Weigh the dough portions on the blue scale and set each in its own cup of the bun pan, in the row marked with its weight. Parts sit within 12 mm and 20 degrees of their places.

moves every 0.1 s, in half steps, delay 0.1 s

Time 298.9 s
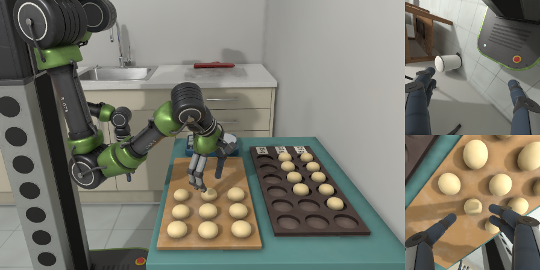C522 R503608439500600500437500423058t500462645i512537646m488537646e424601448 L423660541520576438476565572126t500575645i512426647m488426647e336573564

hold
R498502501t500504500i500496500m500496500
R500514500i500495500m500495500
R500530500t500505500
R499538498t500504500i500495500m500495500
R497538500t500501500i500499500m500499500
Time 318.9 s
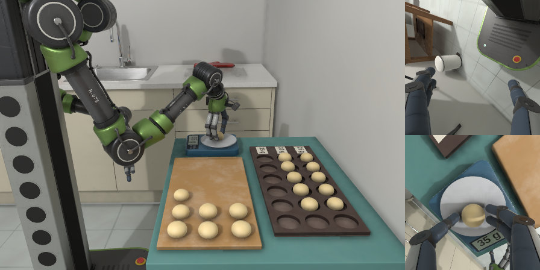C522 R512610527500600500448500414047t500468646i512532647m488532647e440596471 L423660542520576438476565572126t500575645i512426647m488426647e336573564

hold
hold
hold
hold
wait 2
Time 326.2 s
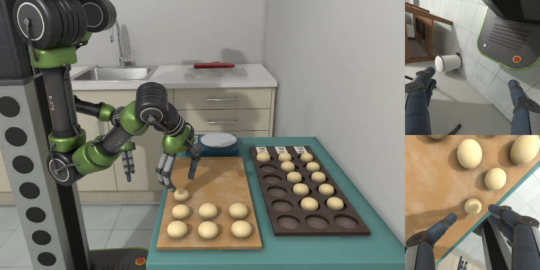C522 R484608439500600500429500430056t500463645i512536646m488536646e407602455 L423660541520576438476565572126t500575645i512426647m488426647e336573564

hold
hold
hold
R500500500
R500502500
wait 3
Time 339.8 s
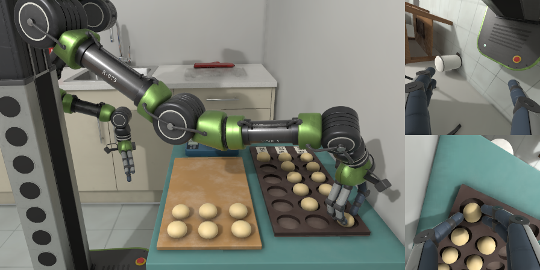C522 R583616412500600500413500450033t500474645i512524646m488525647e486562430 L423660541520576438476565572126t500575645i512426647m488426647e336573564

R477450504500498500500
R461450506500496500500t500491500i500509500
R447458508500492500500
R432470509500490500500
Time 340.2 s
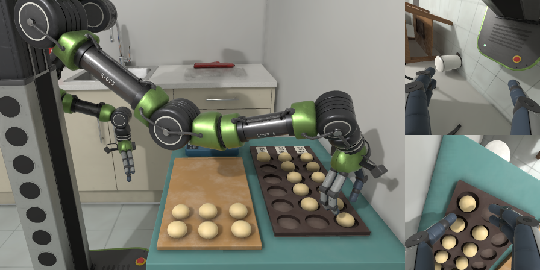C522 R577607413500600500415500448060t500461645i512538646m488538647e481567430 L423660541520576438476565572126t500575645i512426647m488426647e336573564

R422482510501490502500
R414492512501488502500
R407496513501486502500
R398498515500486500500
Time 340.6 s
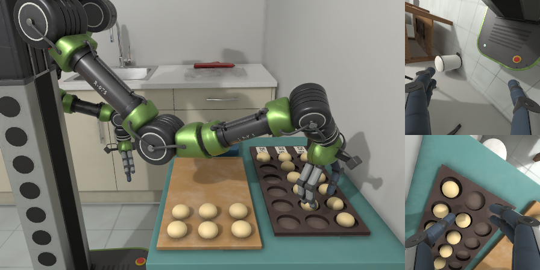C522 R565605415500600500418500443061t500460645i512538646m488538646e474575431 L423660541520576438476565572126t500575645i512426647m488426647e336573564

R389498514500484500500
R383500516501484502500
R378500516500482503500
R378500516500482503500
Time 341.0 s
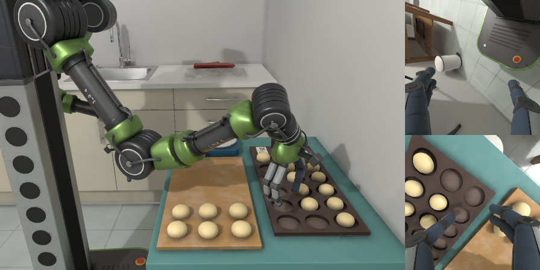C522 R545605417501600500424501435061t500460645i512538646m488538646e461586434 L423660541520576438476565572126t500575645i512426647m488426647e336573564

R382502515501484502500
R399508514501486502500
R424512512501490502500
R451514507501492502500
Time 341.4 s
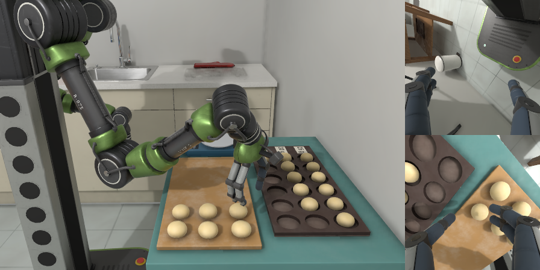C522 R525606420501600500431500428061t500460645i512538646m488538646e446594437 L423660541520576438476565572126t500575645i512426647m488426647e336573564

R476512502
R491508502
R498504501
R498502501
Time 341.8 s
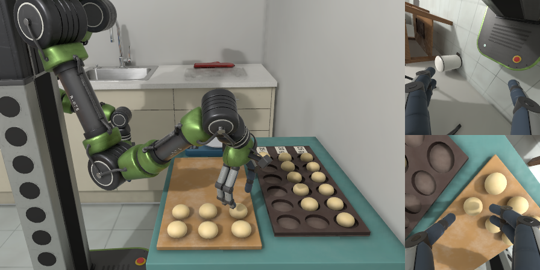C522 R520608420500600500433501426061t500460645i512538646m488538646e441596439 L423660541520576438476565572126t500575645i512426647m488426647e336573564

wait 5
R500500500
hold
hold
hold
R499514498t500505500i500495500m500495500
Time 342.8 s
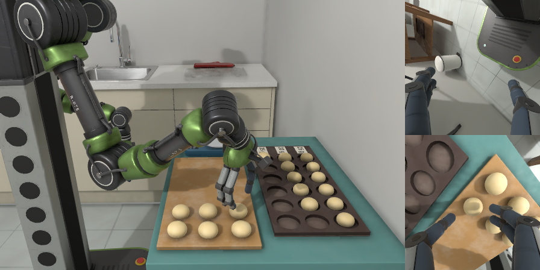C522 R520608420500600501433500426061t500460645i512538646m488538646e441596439 L423660541520576438476565572126t500575645i512426647m488426647e336573564

R500528497
R500538497m500495500
R500536500t500505500i500495500m500495500
R500530500t500501500i500499500m500499500
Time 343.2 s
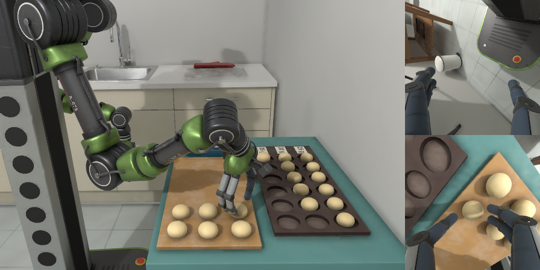C522 R520614420500600501433500426051t500465645i512533646m488533647e439597440 L423660541520576438476565572126t500575645i512426647m488426647e336573564

R498520501t500504500i500497500m500497500
Rt500501500i500499500m500499500
Rt500504500i500497500m500497500
Rt500501500i500499500m500498500
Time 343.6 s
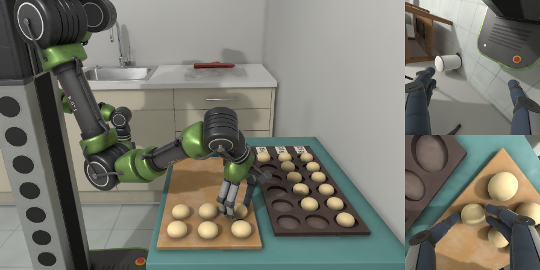C522 R520617420500600501433500426044t500469645i512530646m488530647e438598440 L423660541520576438476565572126t500575645i512426647m488426647e336573564

Rt500503500i500498500m500497500
Rt500499500i500500501m500499500
Rt500503500i500496500m500496500
Rt500504500i500495500m500495500
Ri500494500m500495500
Rt500499500i500495500m500499500
Rt500502499i500499499m500498499
Rt500506499i500497499m500496499
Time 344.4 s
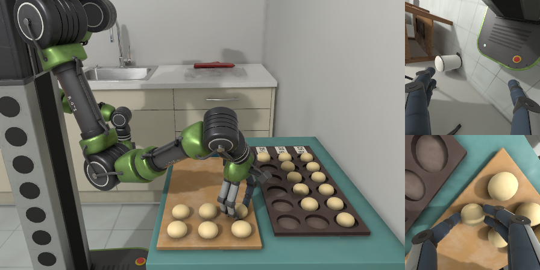C522 R520617420500600501433500426039t500470645i512526647m488527647e438598440 L423660541520576438476565572126t500575645i512426647m488426647e336573564

Rt500509498i500496498m500495498
Rt500506499i500496499m500496499
R498496501t500506499i500495499m500495499
R498486501
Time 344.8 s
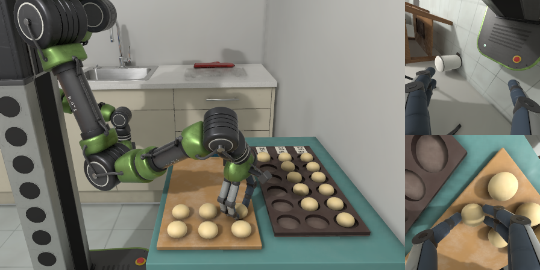C522 R520617420500600501433500426036t500473645i512526646m488526646e438598440 L423660541520576438476565572126t500575645i512426647m488426647e336573564

R499470506m500495499
R498448525t500506499i500495499m500495499
R496434548498498501500m500494499
R493442582498496501500i500494499
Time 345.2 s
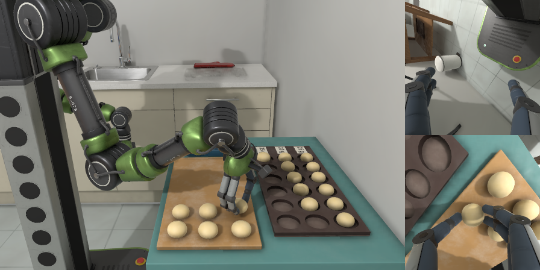C522 R520612421500600501433501426035t500473645i512525646m488526646e440597440 L423660541520576438476565572126t500575645i512426647m488426647e336573564

R490462607500494500500t500506499
R489482624500494500500t500507498
R490492628500492500500t500508498i500494499m500494499
R488498630500492500500
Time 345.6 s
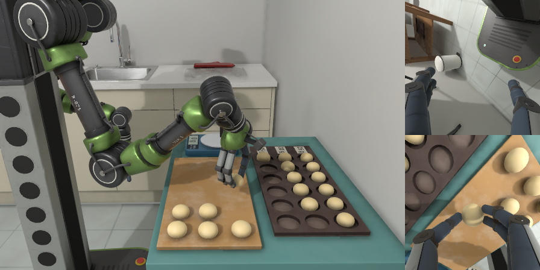C522 R519604441500600499435499424033t500474645i512524646m488525646e439598447 L423660541520576438476565572126t500575645i512426647m488426647e336573564

R488500630502492499500
R488500630502494499500t500508498i500493498m500493498
R488500630503494500500
R490498628501494502500
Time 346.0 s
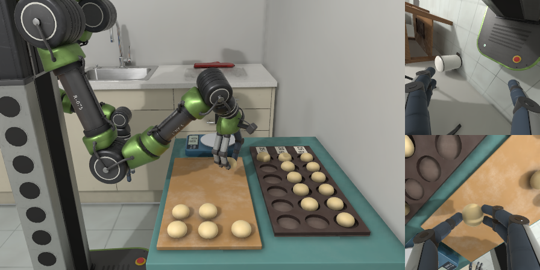C522 R517604465500600499439499421032t500475645i512524646m488524646e436599453 L423660541520576438476565572126t500575645i512426647m488426647e336573564

R490498628500492500500
R490498628502492499500
R490498628502494499500
R490498628503494500500
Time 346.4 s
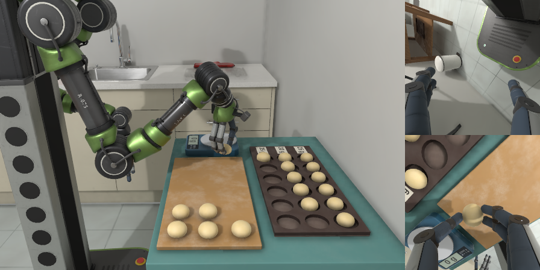C522 R515604486500600499442499418031t500475645i512523646m488524646e437599458 L423660541520576438476565572126t500575645i512426647m488426647e336573564

R490500628502494499500
R488502627502492499500
R488506620
R491516601501494502500
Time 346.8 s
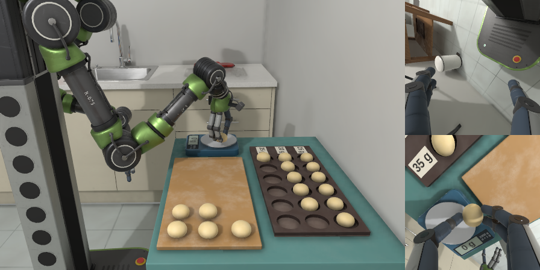C522 R513604513500600499446499416031t500475645i512523646m488523646e440597468 L423660541520576438476565572126t500575645i512426647m488426647e336573564

R493524579
R496526548502496499500
R496522524502498499500
R497514505
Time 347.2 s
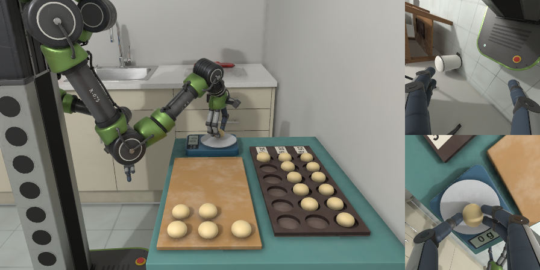C522 R512608526500600499448499415030t500476645i512523646m488523646e441596471 L423660542520576438476565572126t500575645i512426647m488426647e336573564

hold
R499502498
hold
hold
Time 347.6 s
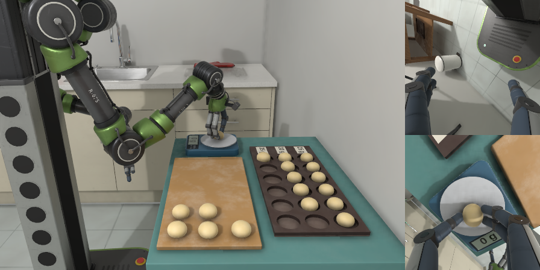C522 R512610527500600500448499414030t500476645i512523646m488523646e440596471 L423660541520576438476565572126t500575645i512426647m488426647e336573564

R499500498t500504499i500497499m500497499
Rt500499500i500499500m500500501
R499500498t500498500i500502500m500502500
Rt500497500i500503500m500503500
Rt500497500i500504500m500504500
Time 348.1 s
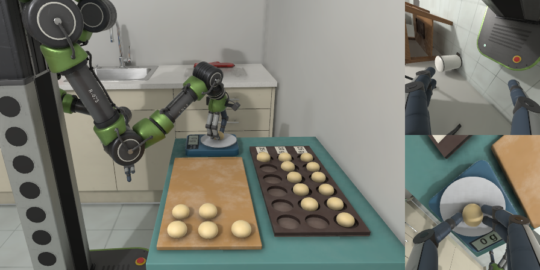C522 R512610527500600500448500414034t500474645i512524646m488525646e440596471 L423660541520576438476565572126t500575645i512426647m488426647e336573564

R499498498t500495500i500506500m500505500
hold
Rm500503500
Rm500502500
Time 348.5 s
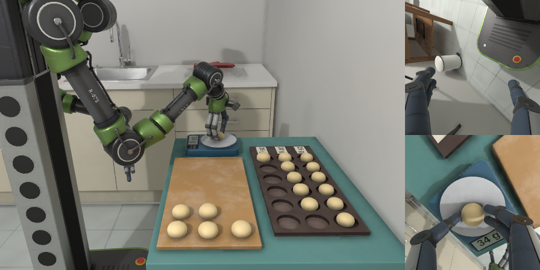C522 R512610527500600500448500414043t500469645i512530646m488529646e440596471 L423660541520576438476565572126t500575645i512426647m488426647e336573564

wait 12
Rt500504500i500495500m500495500
hold
hold
Rt500504500i500495500m500495500
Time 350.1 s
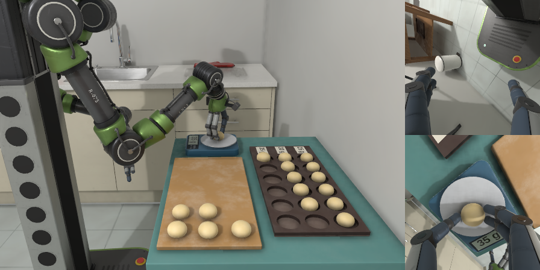C522 R512610527500600500448500414039t500471645i512527646m488527646e440596471 L423660541520576438476565572126t500575645i512426647m488426647e336573564

Rt500501500i500499500m500499500
Rt500504499i500497499m500497499
Rt500507498i500495498m500495498
Rt500508498i500494498m500494498
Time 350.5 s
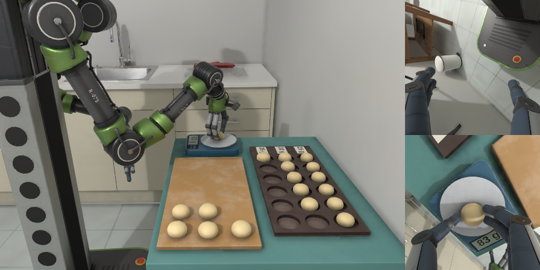C522 R512610527500600500448500414037t500472645i512526646m488526646e440596471 L423660541520576438476565572126t500575645i512426647m488426647e336573564

R501492494t500508498i500494499m500494499
R505482491
R518474475
R537472451i500494499m500494499
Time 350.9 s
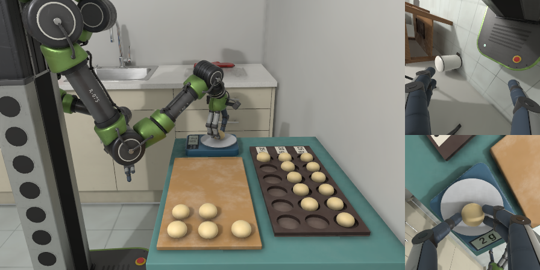C522 R513608525500600500449500414034t500474644i512525646m488525646e441596471 L423660542520576438476565572126t500575645i512426647m488426647e336573564

R556476427t500507499
R571486410
R577494402
R579498398t500508499i500493499m500494499
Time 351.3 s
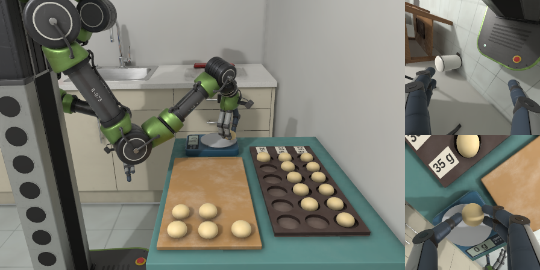C522 R524605512500600500448500414033t500474645i512525646m488524646e446594469 L423660541520576438476565572126t500575645i512426647m488426647e336573564

R579498398
R580498399499498498500
R577506402t500508498i500492498m500492498
R572522406
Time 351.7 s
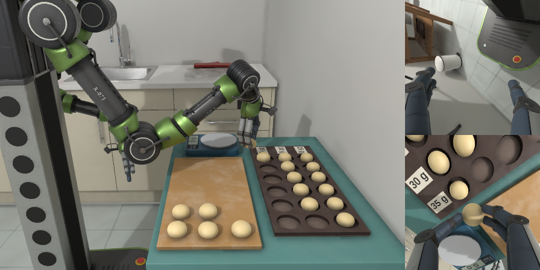C522 R541605492500600500449500414031t500475645i512524647m488524646e457590462 L423660541520576438476565572126t500575645i512426647m488426647e336573564

R560540422
R540554445
R521554469
R508542488
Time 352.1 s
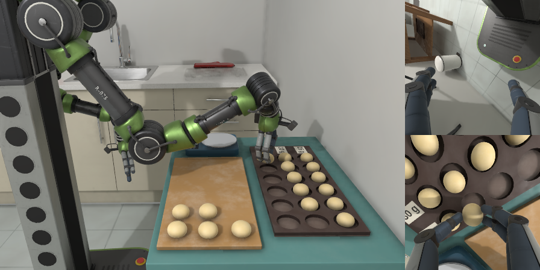C522 R549614480500600500449499414030t500475645i512523646m488523646e460589458 L423660541520576438476565572126t500575645i512426647m488426647e336573564

R502526496
hold
R497502500502500499500
hold
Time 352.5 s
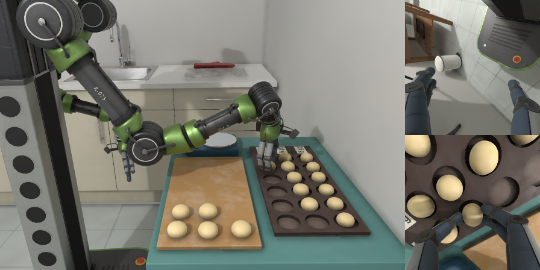C522 R550618480500600500449500414030t500475645i512522646m488523646e459589457 L423660541520576438476565572126t500575645i512426647m488426647e336573564

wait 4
R498498501
hold
Rt500509498m500494499
hold
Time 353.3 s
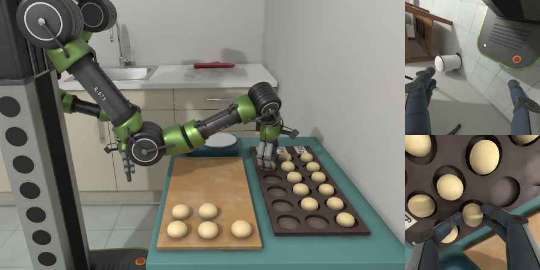C522 R550618480500600500449500414030t500476645i512522646m488523646e459589457 L423660541520576438476565572126t500575645i512426647m488426647e336573564

hold
R497496500t500504499i500497499m500497499
R497494500t500499500i500499500m500500499
R497494500t500498500i500501500m500501500
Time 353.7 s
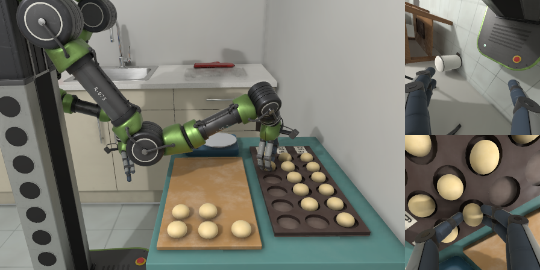C522 R550617480500600500449500414030t500476645i512523646m488523646e459589457 L423660541520576438476565572126t500575645i512426647m488426647e336573564

R497492500t500497500i500503500m500503500
R496480498t500496500i500504500m500504500
R492464494t500492500i500509500m500508500
R481446477500504500500t500488500i500513500m500513500
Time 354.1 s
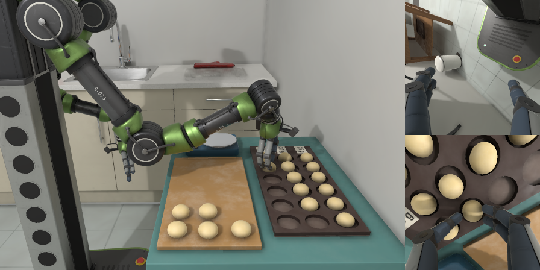C522 R549614480500600500449500414039t500471645i512527647m488527646e460589457 L423660541520576438476565572126t500575645i512426647m488426647e336573564

R464438457500506500500
R444450432500510500500
R431470414500512500500t500497500
R423486405498514501500i500502500
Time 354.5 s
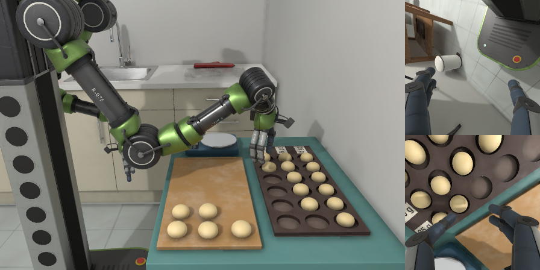C522 R543606471501600500445501416059t500461645i512537646m488537646e458590455 L423660541520576438476565572126t500575645i512426647m488426647e336573564

R422494403498514501500
R421498405500514503500
R421500405501514502500
R421500405500514500500
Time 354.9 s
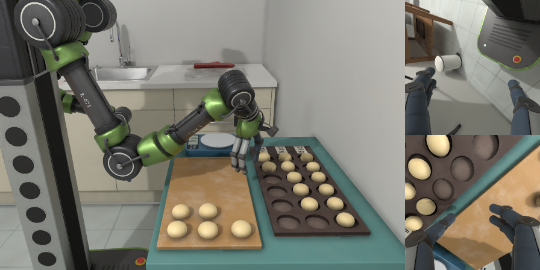C522 R527605452500600501437501422061t500460645i512538646m488538646e444596448 L423660541520576438476565572126t500575645i512426647m488426647e336573564

R421500402498516501500
R422498403498516501500
R423498405498514501500
R426502411498512501500
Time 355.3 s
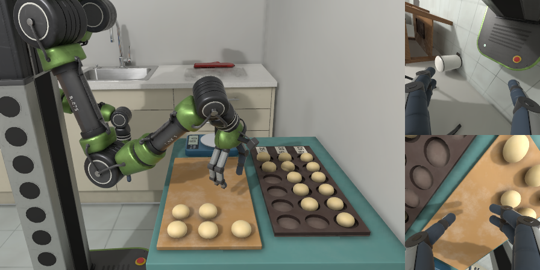C522 R514605436501600500431501428061t500460645i512538646m488538646e436599445 L423660541520576438476565572126t500575645i512426647m488426647e336573564

R433506420498512501500
R448510437498510501500
R463512455
R480512475498504501500
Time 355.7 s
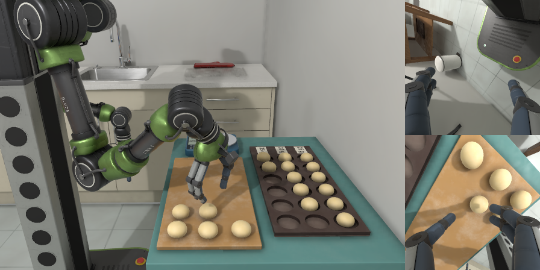C522 R502606421501600500426501433061t500460645i512538646m488538646e428600444 L423660541520576438476565572126t500575645i512426647m488426647e336573564

R491510489
hold
R498502501500500500500
R498500501
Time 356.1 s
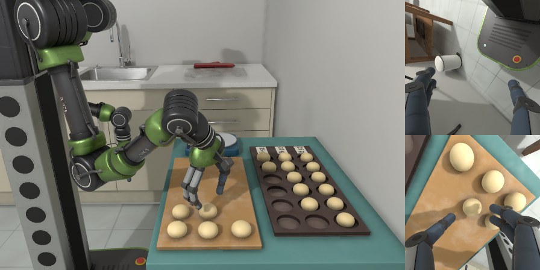C522 R501608420500600500425500434061t500460645i512538646m488538646e427601444 L423660541520576438476565572126t500575645i512426647m488426647e336573564

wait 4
R501500502
hold
hold
hold
R500514500t500504500i500496500m500496500
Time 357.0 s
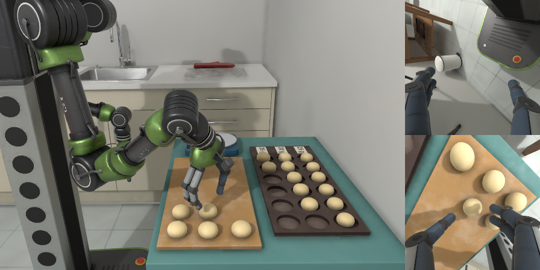C522 R502608420500600500425500434061t500460645i512538646m488538646e427601444 L423660541520576438476565572126t500575645i512426647m488426647e336573564

R501530502t500505500i500495500m500495500
R501540502t500505500i500495500
R500538503t500505500i500495500m500495500
R498530501t500501500i500499500m500499500
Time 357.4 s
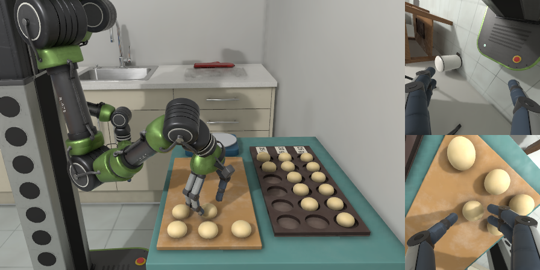C522 R502614420500600500425500434051t500466645i512534647m488533646e424601446 L423660541520576438476565572126t500575645i512426647m488426647e336573564

R498520501t500504500i500497500m500497500
R500510500t500502500i500497500
Rt500503500i500498500
Rt500501500i500498500
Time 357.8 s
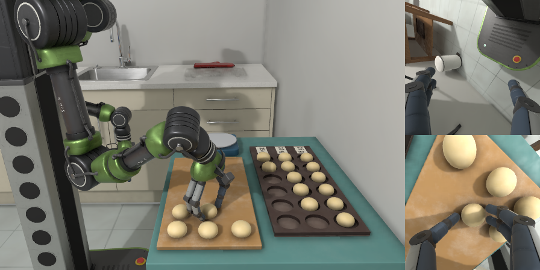C522 R502617420500600500425500434045t500468645i512531647m488531646e423601447 L423660541520576438476565572126t500575645i512426647m488426647e336573564

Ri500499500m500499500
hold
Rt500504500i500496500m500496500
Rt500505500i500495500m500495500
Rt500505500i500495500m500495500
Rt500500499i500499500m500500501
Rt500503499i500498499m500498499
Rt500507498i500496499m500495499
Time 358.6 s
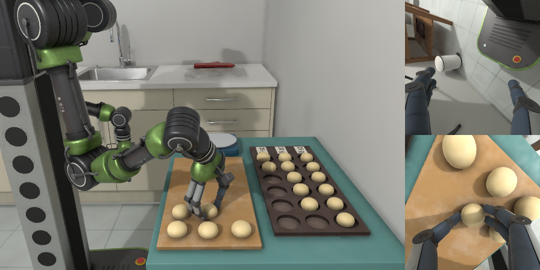C522 R502617420500600500425500434039t500471645i512527647m488528647e423601447 L423660541520576438476565572126t500575645i512426647m488426647e336573564

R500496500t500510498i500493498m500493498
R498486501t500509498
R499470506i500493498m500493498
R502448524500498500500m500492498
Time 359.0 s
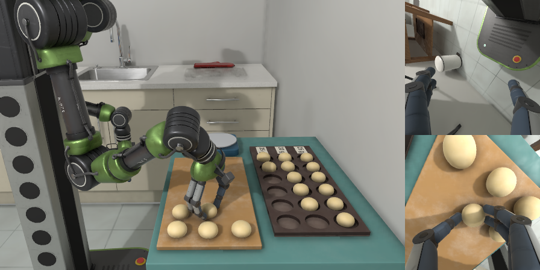C522 R502616420500600500425500434035t500474645i512526646m488527646e424601446 L423660541520576438476565572126t500575645i512426647m488426647e336573564

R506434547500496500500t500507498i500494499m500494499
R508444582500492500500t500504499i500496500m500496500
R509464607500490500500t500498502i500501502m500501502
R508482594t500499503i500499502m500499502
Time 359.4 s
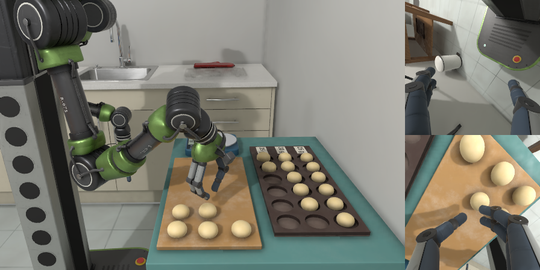C522 R503606428500600500427500432020t500482643i512519645m488520645e427601446 L423660541520576438476565572126t500575645i512426647m488426647e336573564

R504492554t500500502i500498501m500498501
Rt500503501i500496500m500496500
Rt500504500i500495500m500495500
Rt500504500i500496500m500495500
